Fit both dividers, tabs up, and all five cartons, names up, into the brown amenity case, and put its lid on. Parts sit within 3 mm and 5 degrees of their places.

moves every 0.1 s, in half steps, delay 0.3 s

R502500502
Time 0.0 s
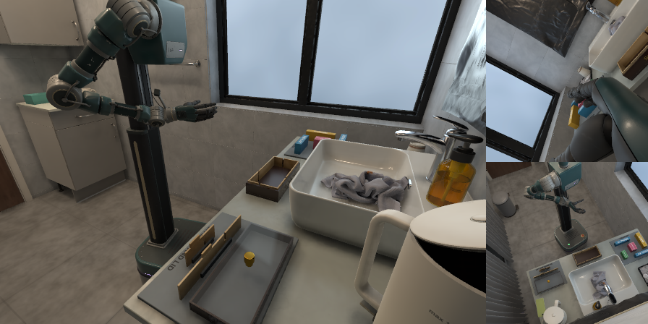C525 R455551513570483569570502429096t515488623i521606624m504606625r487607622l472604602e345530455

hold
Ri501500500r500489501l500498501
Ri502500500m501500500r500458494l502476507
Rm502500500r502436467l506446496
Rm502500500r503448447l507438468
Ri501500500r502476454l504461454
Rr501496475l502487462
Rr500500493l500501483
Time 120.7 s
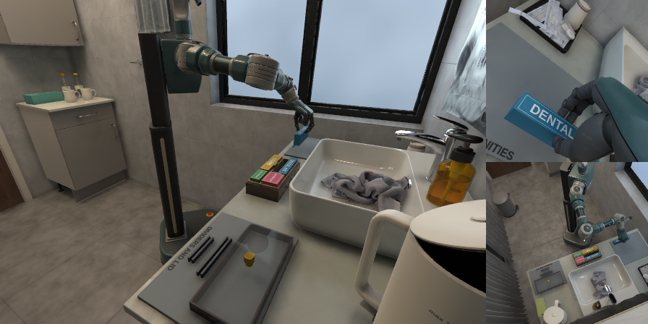C525 R567577508500600500587500451024t515527624i524566625m507565626r490538559l479540553e510513447

R452496414
R452500414
R452500412500498502500
R453498410
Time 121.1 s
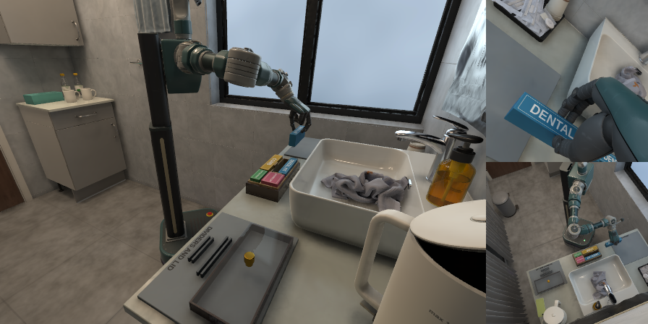C525 R557573489500600500588500452024t515527624i524566625m507565626r490538559l479540553e494509432

R450498412
R452500416498500500500
R456502419e406484482
R460506427
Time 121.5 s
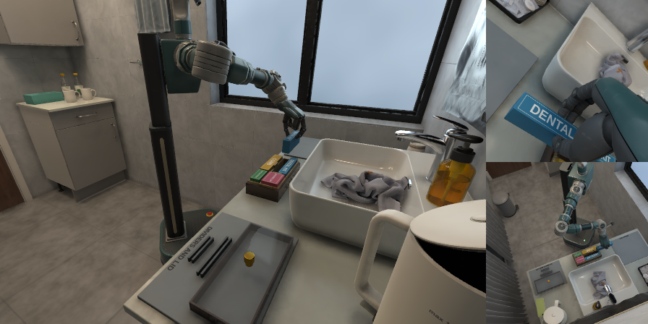C525 R547573470499600500588501452024t515527624i524566625m507565626r490538559l479540553e473505421

R465510436500498500500
R474514456
R485514476
R494510489
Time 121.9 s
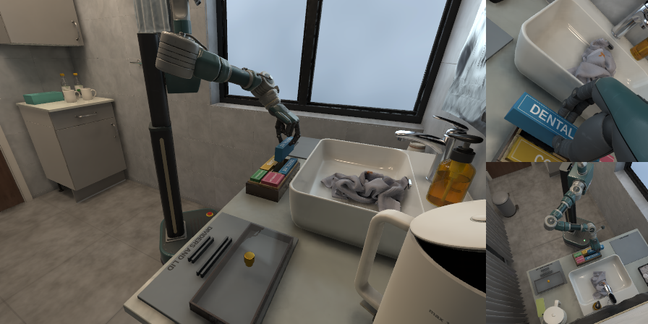C525 R537574452499600499588500452024t515527624i524566625m507565626r490538559l479540553e452501417

R498504498
hold
hold
R499500504
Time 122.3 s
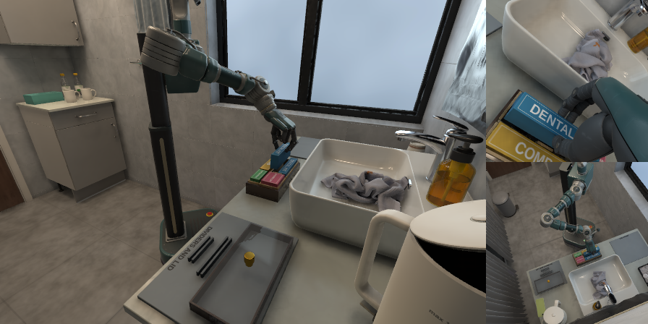C525 R533576445499600499588500453024t515527624i524566625m507565626r490538559l479540553e445499416

R499506504500500498500
R498510502501500496500
R498510502
R498510502
R500510502
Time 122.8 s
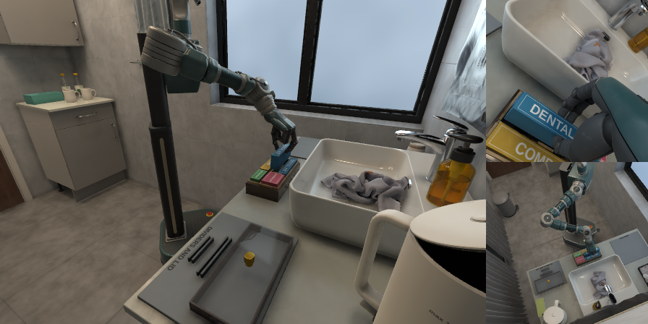C525 R533577445499600499588500453024t515527624i524566625m507565626r490538559l479540553e446499416

R500510502
R500510502
R498510502
R498510502
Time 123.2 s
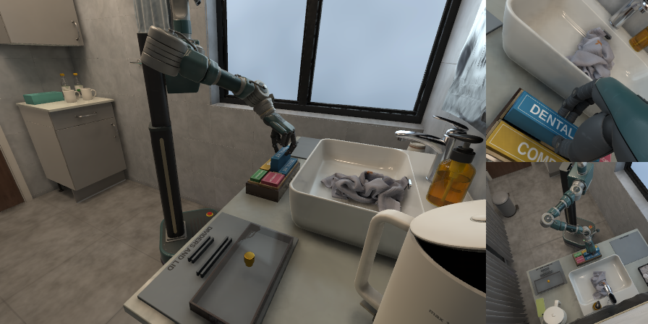C525 R533580445501600499588499453024t515527624i524566625m507565626r490538559l479540553e446499416

hold
hold
hold
R500496502498500500500
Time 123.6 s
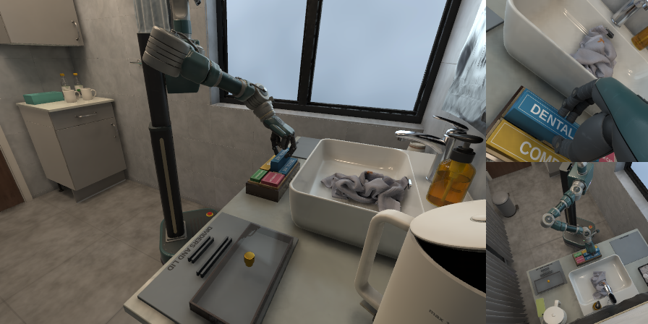C525 R533582445501600499588499453023t515527624i524565625m507565626r490538559l479540553e448499416

R500494502498500502500
R501492504495502503500
R501494504495502505500
R499496504495500503500
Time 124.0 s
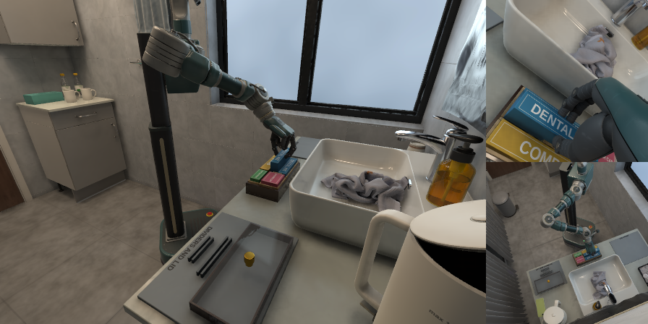C525 R533582445501600499588499453023t515527624i524565625m507565626r490538559l479540553e448499416

hold
hold
R498498500503500496500
R498498500505500495500
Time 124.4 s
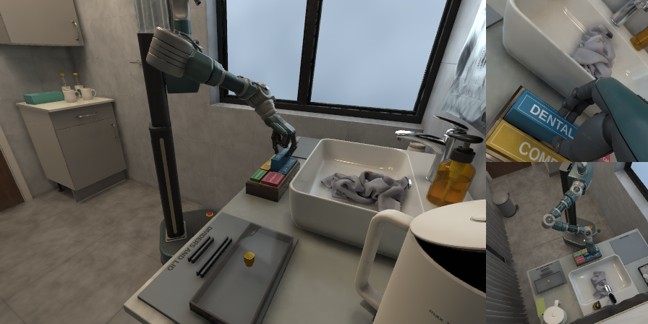C525 R534581445498600496588500453023t515527624i524565625m507565626r490538559l479540553e450500416

R498498500505500497500
R498498502
hold
hold
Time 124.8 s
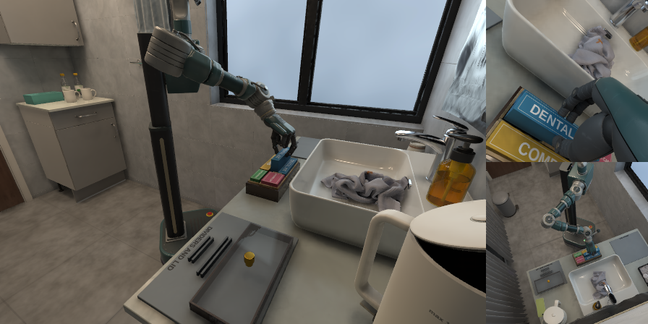C525 R533581445500600497588499453023t515527624i524565625m507565626r490538559l479540553e448499416

R498500502498502498500
R498502502496502497500
R500500502496502499500
R500500502
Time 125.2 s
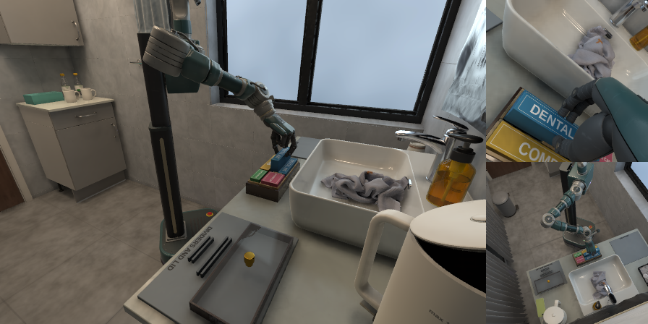C525 R533581445501600498588499452023t515527624i524565625m507565626r490538559l479540553e448499416

hold
hold
hold
R498502502
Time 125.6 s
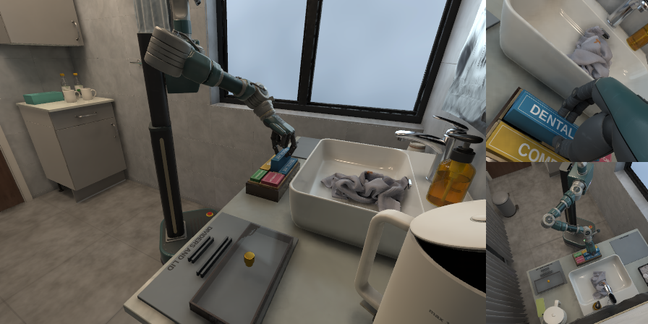C525 R533581445501600496587497451023t515527624i524565625m507565626r490538559l479540553e448499416

R498504502
R500506502
R499504504
hold
R498500502
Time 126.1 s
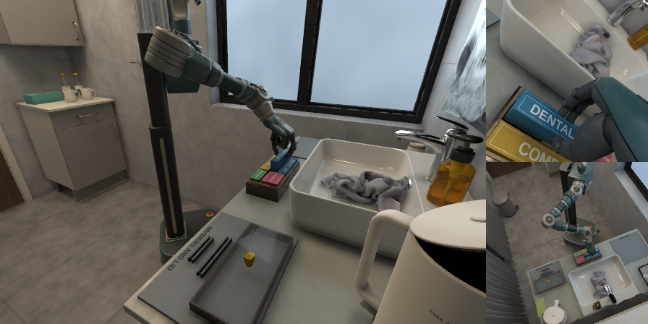C525 R533582445501600496587497451023t515527624i524565625m507565626r490538559l479540553e449499416

hold
hold
R500508502
R498516502
R498520502
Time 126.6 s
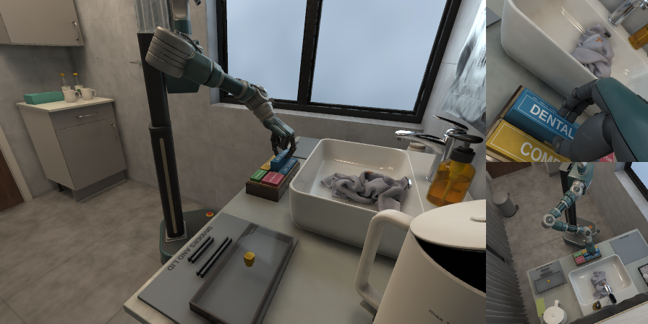C525 R533583445501600496587497451023t515527624i524565625m507565626r490538559l479540553e449500416

R500520502
R500516502
R498510502
R498504502
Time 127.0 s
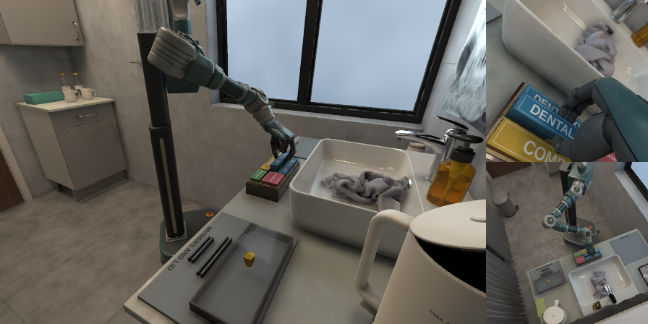C525 R533586445501600496587497451023t515527624i524565625m507565626r490538559l479540553e451500416

hold
hold
Rt500507498i500497499m500496498
Rt500502500i500499500m500499500
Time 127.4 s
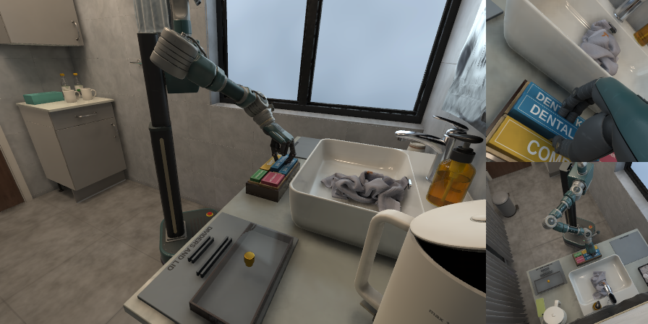C525 R533588445501600496587497451023t515527624i524565625m507565626r490538559l479540553e452500417

Rt500499500i500501500m500501500
Rt500499500i500502500m500501500
Rt500499500i500502500m500502500
Rt500498500i500503500m500503500
Rt500496500i500505500m500506500r500500501l500500501
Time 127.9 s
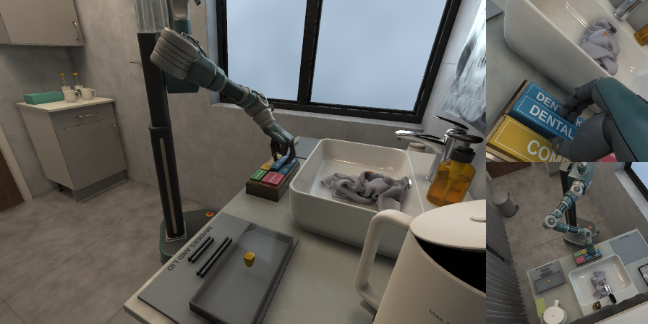C525 R533588445501600496587497451026t515525624i524566625m507566626r490538559l479540553e453500417

Rr500500502
Rr500501505l501498503
Rl500499505
hold
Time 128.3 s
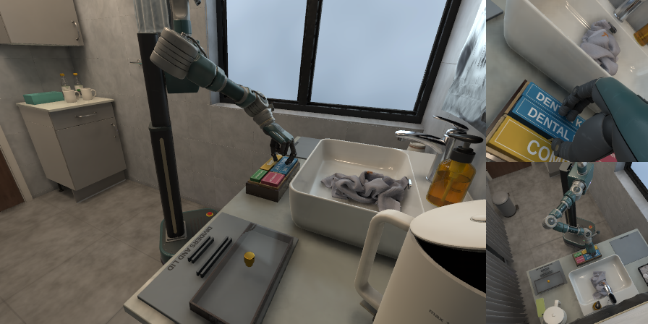C525 R533588445501600496587497451031t515523624i524569625m507569626r490538559l479540553e453500417

hold
R498482500r500501501l500500502e486506500
R497462495496500497500r500501501
R491442480489504492500r500501501
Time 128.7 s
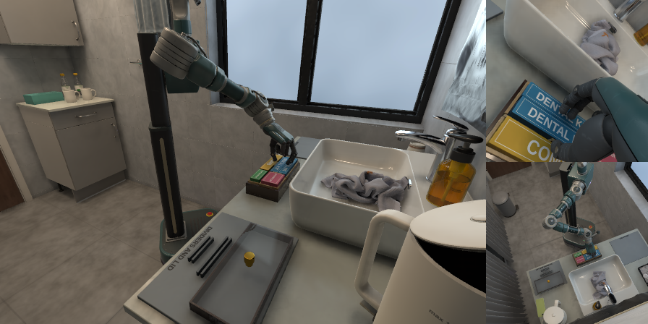C525 R533588445501600496587497451037t515521624i524572625m507573626r490539564l478539558e452500417

R483432463482508487500r500501502
R476440442470512481500
R469458423461516476500r500500501
R467480412455520475500
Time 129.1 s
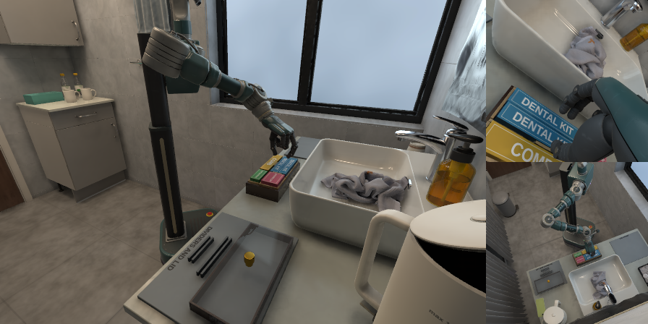C525 R533581443504600492587493450037t515521624i524572625m507573626r490540565l478539559e447500416

R467494408453524475500e488506500
R469502408453526475500
R469504406453528475500
R469504408455530477500
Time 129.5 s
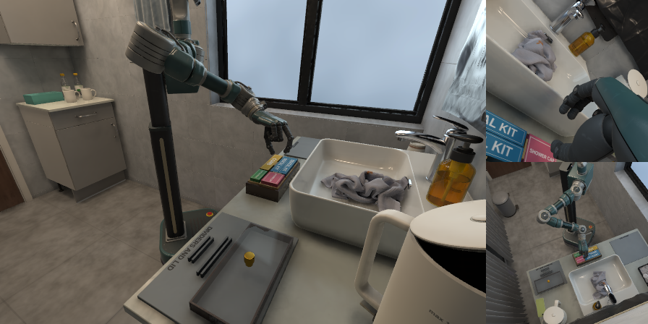C525 R526571423517590461575462446037t515521624i524572625m507573626r490540566l478539559e437497417

R471504407460530482500
R472502405477530491500
R472498401496528499500
R471494397519528507500
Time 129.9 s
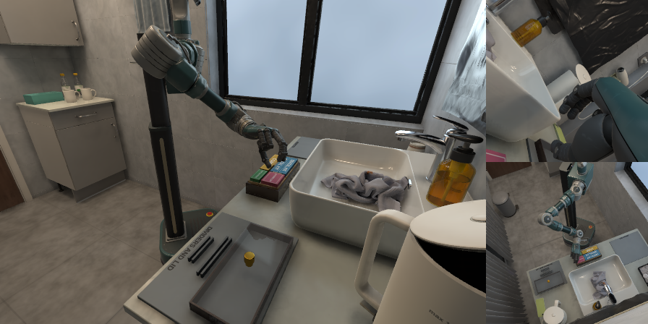C525 R519571401519568430555433450037t515521624i524572625m507573626r490540566l478539559e442500416

R471494395537526510500e437490505
R471494395549526507500e440496507
R471494395554528504500
R471496397555528498500
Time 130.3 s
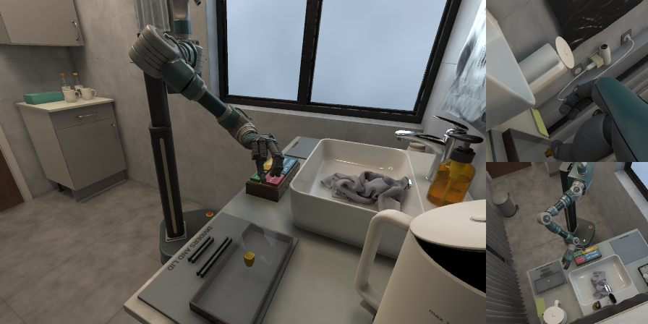C525 R512571378503571429544435437037t515521624i524572625m507573626r490540566l478539559e440499417

R473498399554530492500
R474506403550530487500
R477516414544528486500
R478532428534526487500
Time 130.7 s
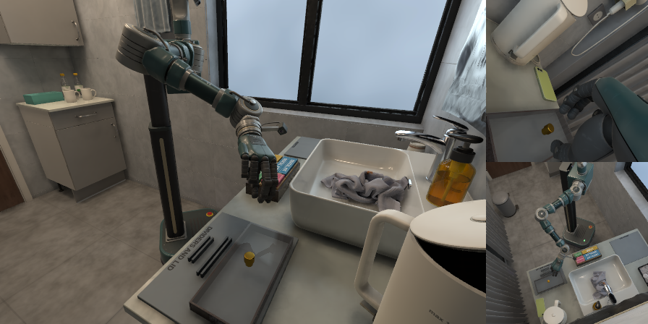C525 R504572356491593464527467410037t515521624i524572625m507573626r490540566l478539559e430498418

R484542447526522488500e552536494
R490540470515514492500
R496530489505506497500
R498514500
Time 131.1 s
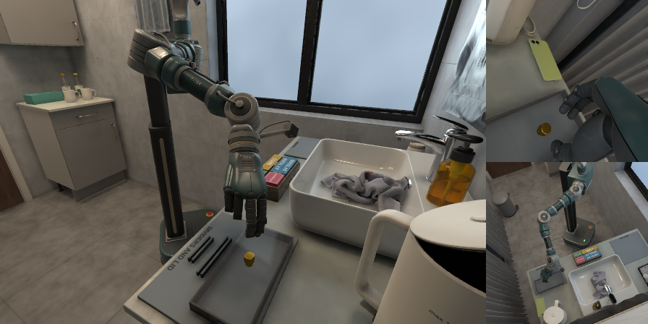C525 R500578339497600495506495400037t515521624i524572625m507573626r490540566l478539559e437501417

R497504504
hold
R499498504500500500500
hold
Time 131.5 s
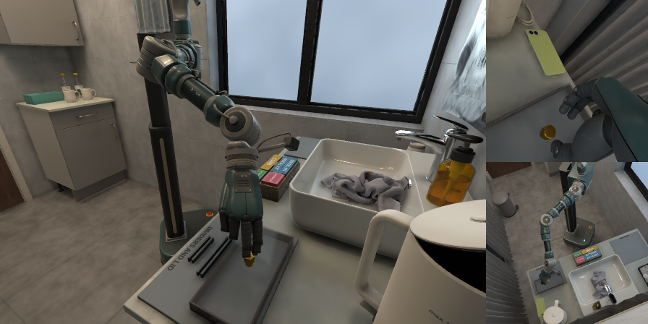C525 R499583336500600500501500400037t515521624i524572625m507573626r490540566l478539559e442505416

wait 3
R499500506
hold
R499500506
hold
hold
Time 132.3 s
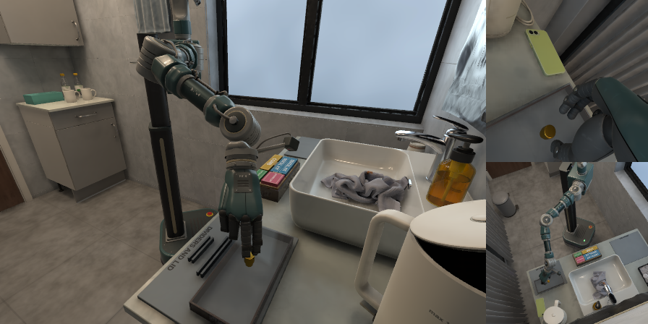C525 R499583336500600500501500400037t515521624i524572625m507573626r490540566l478539559e442505416

hold
R502510502t500502500i500501500m499498499
R504524503t501506499i499499500m499496499r500500499l501500499
R504532503t500501500i500501500m500498499r499500500l501500500
R502534502t500504499i500498500m500497499r500500499l501500499
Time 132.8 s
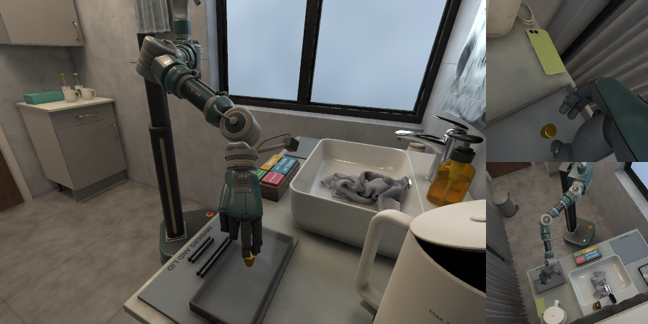C525 R499584337500600500501500400037t515521624i524572625m507573626r490540566l478539559e442505416

R502530502t500498500i500499500m500501500r500500501l500500501
R499522504t500501500i500500501m500499500
Rt500505500i500499500m500498500r500500499l500500499
R497500506t501509498i500497499m500496499r500500497l501500497
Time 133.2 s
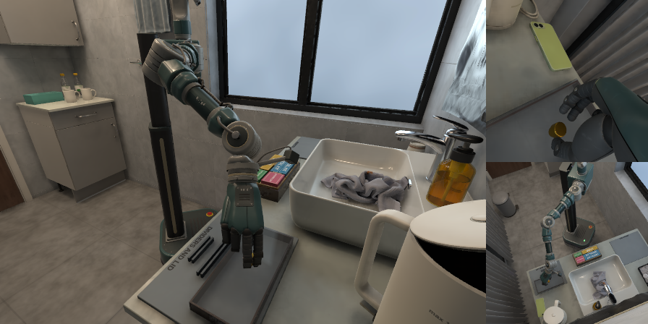C525 R500591336500600500502500400031t515525624i524572625m506569625r490540565l479539559e446506416

Rt500498501i500499500m500502501r500501500l501500500
Rt500494501m500503501r500500501l500500501
hold
Rl500500501
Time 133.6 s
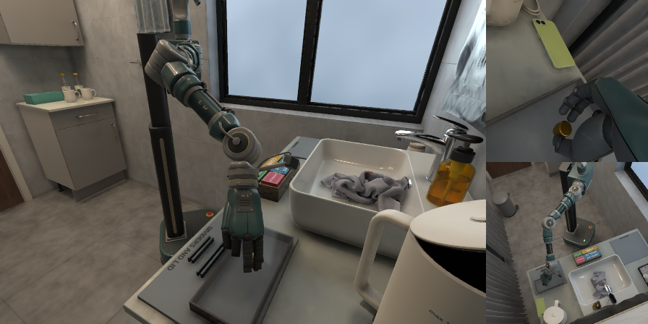C525 R500594336500600500501500400026t515528623i524571625m506568624r490540565l479539558e448507416

Rt500505500i500495500m500495500
hold
Ri500495500m500495500
Rt500505500i500495500m500495500
Ri500495500m500495500
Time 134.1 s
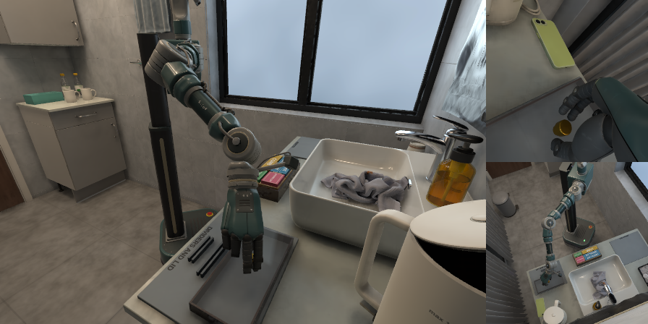C525 R500594336500600500501500400031t515524624i524570625m506570625r490540566l479539559e448507416

Rt500504500i500495500m500495500
Rt499500500i500494500m500499500
Ri500494500
Rt500502499i500499499m500498499
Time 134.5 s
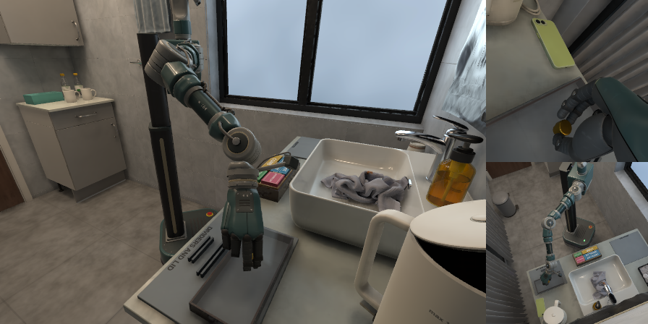C525 R500594336500600500501500400019t515530624i524564626m506564626r490540566l479539560e448507416

Rt501510497i499498498m500495498r500500499l500500499
Rt501515496i499496498m500493497r500500497l500500497
Rl501500497
Rr500500497
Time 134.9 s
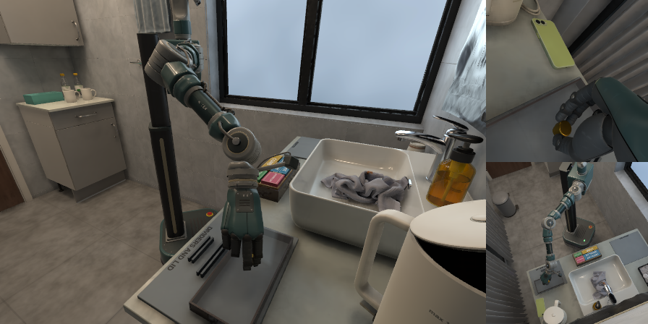C525 R500594336500600500501500400016t515529625i524559626m506562626r490540566l479539560e448507416

Ri499495498m499493497r500500497l501501497
Ri499494498
Rt501513496m500492497r500500497
Rr500500497l500500498
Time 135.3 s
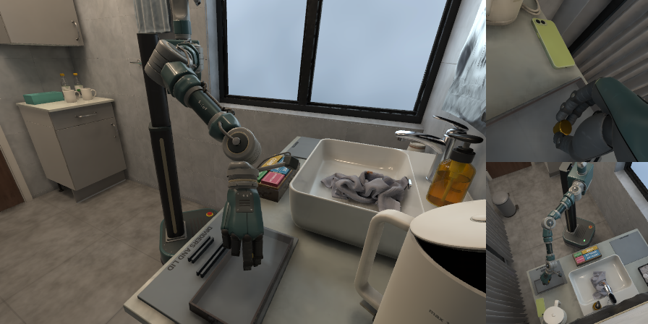C525 R500594336500600500501500400014t515532624i524559625m506562625r490540563l479539557e448507416

Rt502514496m500492497l500500498
Rr500501497l500500498
Rt502515496l500501498
Ri498494498
Rt502515495m500491497r499501499
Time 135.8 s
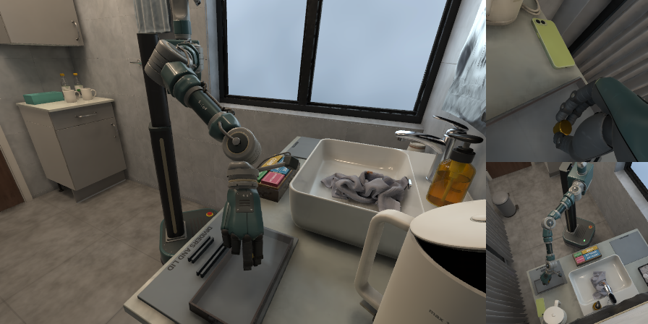C525 R500594336500600500501500400014t515532624i524559625m507562625r490540559l479540553e448507416

Rl500501499
hold
Rm499491496r500498501
Rm499492497
hold
Rr500498501
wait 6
R497478506
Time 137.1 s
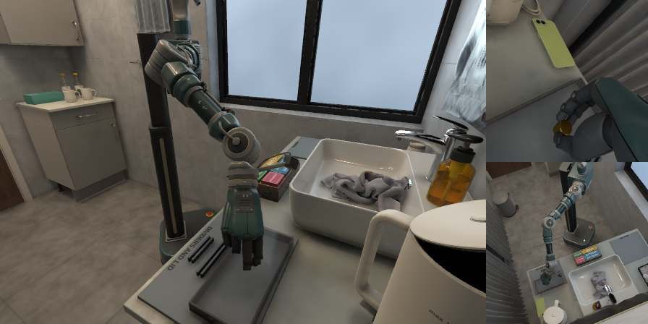C525 R500594336500600500502500400013t515532624i524559625m506562626r490538558l478542551e448507416

R497456506
R499432506
R499410508
R500396512
R503396519
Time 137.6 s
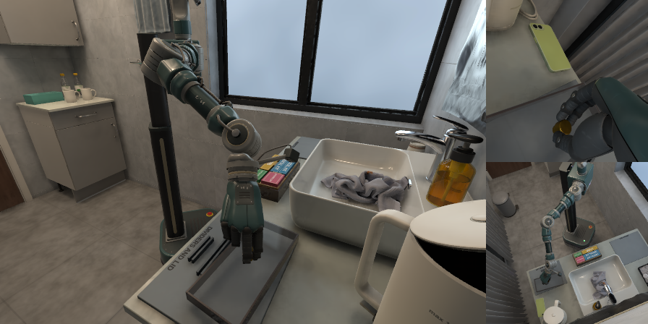C525 R499588336500600500501500400013t517532624i524559625m506562626r490538558l478542551e446506416

R511412546
R519434574e467486505
R524462595
R527486605
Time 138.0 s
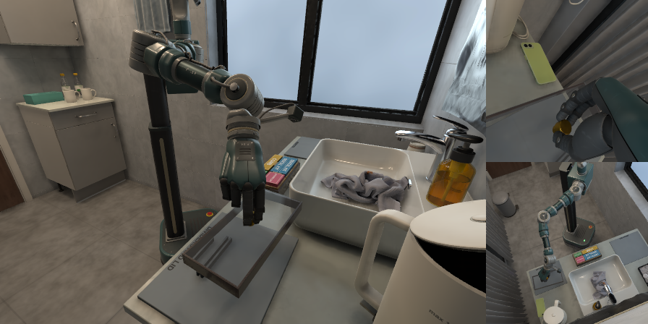C525 R500566339500600499501499400013t517532624i524560625m506562626r490538558l478542551e437500417

R528498609
R528500609502500502500
R528500609
R528502609
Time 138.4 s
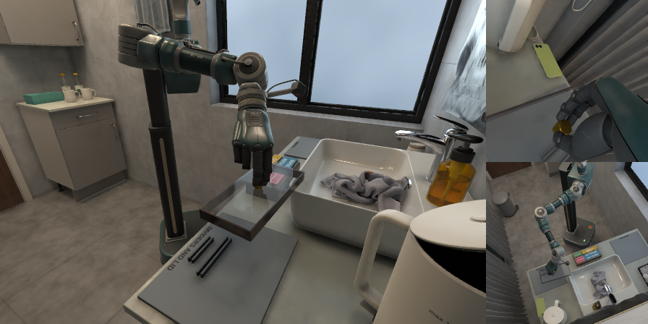C525 R505559359500600499501499400013t517532624i524560625m506562626r490538558l478542551e430497418

R528500609e517506496
R528500609e523508495
R528500609e537512493
R528500609
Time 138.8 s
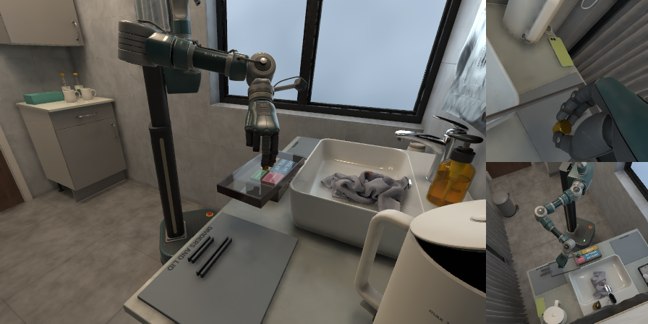C525 R511559379499600499501499400013t517532624i524560625m506562626r490538558l478542551e430495418

R528500609502498500500
R526502609
R528500607
R527504605502500502500
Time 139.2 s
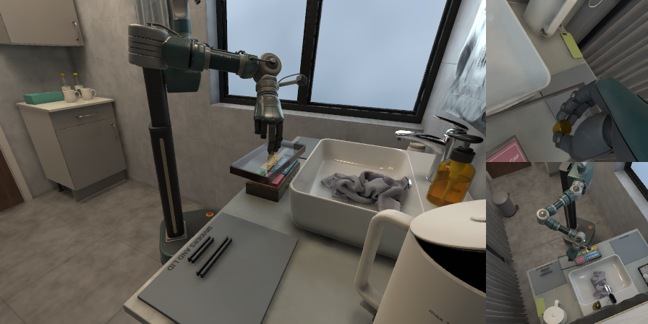C525 R517559403499600500501500400013t517532624i524560625m506562626r490538558l478542551e436497417

R523522592
R517542575
R510558552e551518508
R506562529
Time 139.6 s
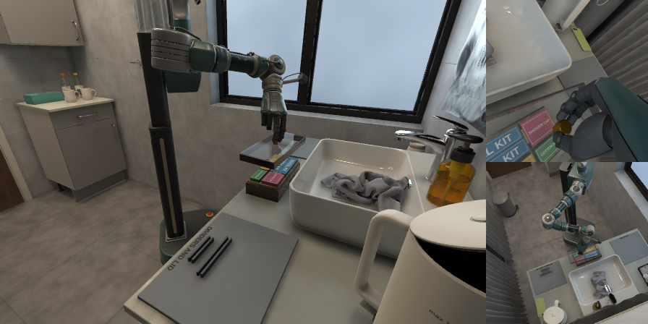C525 R525561428498600500502500400013t517532624i524560625m506562626r490538558l478542551e451499416

R500552512
R497536506
R496518501
hold
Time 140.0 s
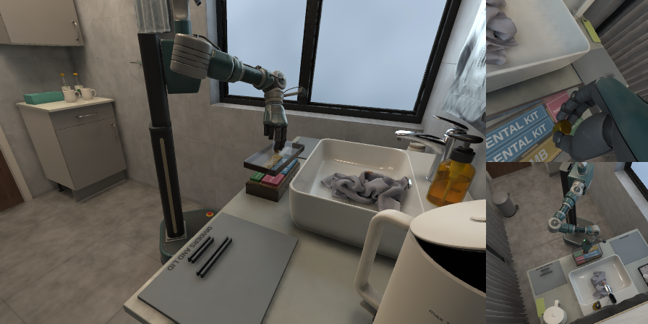C525 R527573438498600500502500400013t517532624i524560625m506562626r490538558l478542551e463502418

hold
hold
hold
hold
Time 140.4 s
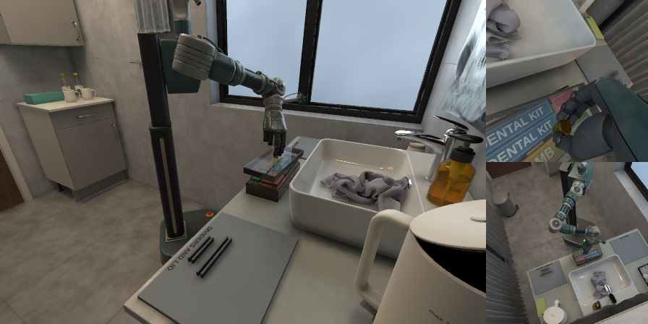C525 R527577438498600501502501400013t517532624i524560625m506562626r490538558l478542551e464502418

R498498500
R498498498
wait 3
R498498502500498500500
R498500502498496500500
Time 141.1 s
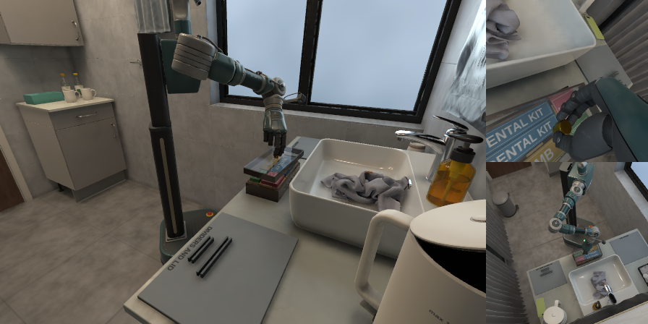C525 R527577437498600501502501400013t517532624i524560625m506562626r490538558l478542551e464502418

R498502502498494500500
R497504504498494500500
R498502502498494500500
R498502502498494500500
R498502502498494500500
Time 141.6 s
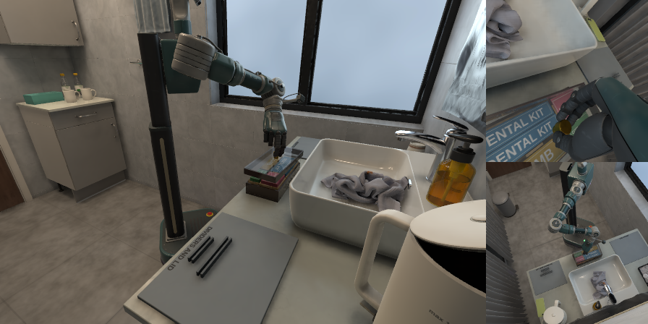C525 R527578437498600500505500400013t517532624i524560625m506562626r490538558l478542551e464502418

R500504502496494499500
R500506502
R498506502498498500500
R498508502
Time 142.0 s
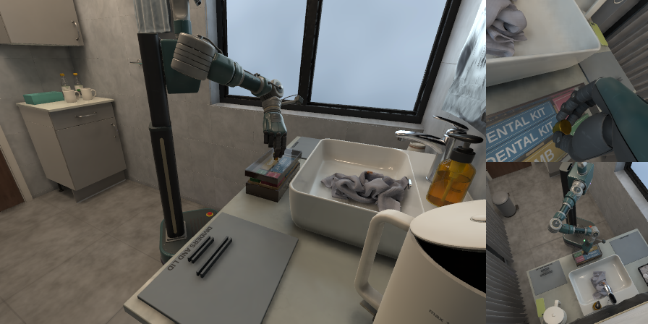C525 R527579437498600498509498400013t517532624i524560625m506562626r490538558l478542551e464502418

R498508502
R498508502
R498508502
R498508502
